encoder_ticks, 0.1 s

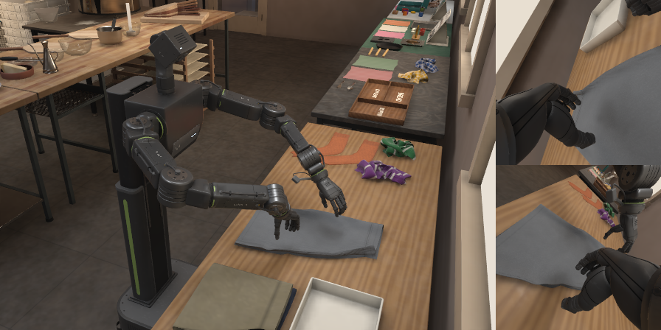R joints 83 41 -96 77 112 -55 -51, 577 -158 925, 0 -7 -100, 21 97 -7, 55, tips 13 6 105, 18 73 105, 3 73 105, -11 73 102, -23 75 92. L joints 78 17 -90 64 53 -44 20, 693 37 924, 22 16 -96, -80 60 -8, 55, tips 13 -6 104, 17 -73 105, 3 -73 105, -11 -73 102, -23 -75 92. Torso joints 744. Base. Camera 919 -1270 1836, -34 80 -49, 92 40 1
2988,2512,960,2924,3320,1427,1462,55,13,6,105,18,73,105,3,73,105,-11,73,102,-23,75,92,2932,2237,1019,2771,2648,1545,2278,55,13,-6,104,17,-73,105,3,-73,105,-11,-73,102,-23,-75,92,744,0,0,2048

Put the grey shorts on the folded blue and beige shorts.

3006,2513,907,2962,3260,1526,1632,55,13,6,105,18,73,105,3,73,105,-11,73,102,-23,75,92,2915,2268,1024,2822,2603,1519,2376,55,13,-6,104,17,-73,105,3,-73,105,-11,-73,102,-23,-75,92,745,0,0,2048
